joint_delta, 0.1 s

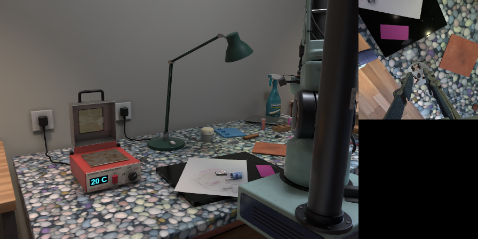R joints 44 18 -7 111 7 49 -127, 328 -333 894, 6 1 -100, 95 -31 5, 30. Torso joints 262. Base. Camera -356 594 1176, 83 -51 -22, -53 -85 0

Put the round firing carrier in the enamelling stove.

R510560488475485479501500 B500500500
